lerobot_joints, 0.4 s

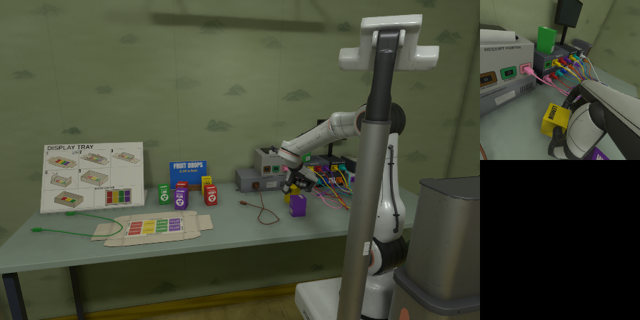R joints -14 3 117 -65 57 104, 623 14 876, 30 11 -95, 36 -93 1, 23, tips 24 37 155, 23 100 156, 9 62 90, -14 59 80, -31 59 73. Torso joints 344. Base. Camera -557 544 1391, 94 -21 -27, -22 -98 1
{"j1.pos": -13.8, "j2.pos": 2.7, "j3.pos": 117.1, "j4.pos": -64.5, "j5.pos": 56.9, "j6.pos": 104.2, "grip.pos": 17, "thumb_x.pos": 23.6, "thumb_y.pos": 36.8, "thumb_z.pos": 154.6, "index_x.pos": 23.4, "index_y.pos": 100.1, "index_z.pos": 156.1, "middle_x.pos": 9.1, "middle_y.pos": 62.3, "middle_z.pos": 90.0, "ring_x.pos": -14.0, "ring_y.pos": 59.2, "ring_z.pos": 80.2, "little_x.pos": -31.0, "little_y.pos": 59.1, "little_z.pos": 72.6, "t1.pos": 344.3, "forward.pos": 0.0, "left.pos": 0.0, "turn_left.pos": 0.0}

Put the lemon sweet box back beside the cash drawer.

{"j1.pos": -15.3, "j2.pos": 4.6, "j3.pos": 112.3, "j4.pos": -63.9, "j5.pos": 60.6, "j6.pos": 101.7, "grip.pos": 6, "thumb_x.pos": 24.8, "thumb_y.pos": 43.3, "thumb_z.pos": 153.2, "index_x.pos": 24.4, "index_y.pos": 94.2, "index_z.pos": 154.0, "middle_x.pos": 9.1, "middle_y.pos": 63.8, "middle_z.pos": 88.9, "ring_x.pos": -14.1, "ring_y.pos": 59.8, "ring_z.pos": 80.0, "little_x.pos": -30.5, "little_y.pos": 59.1, "little_z.pos": 72.2, "t1.pos": 344.3, "forward.pos": 0.0, "left.pos": 0.0, "turn_left.pos": 0.0}
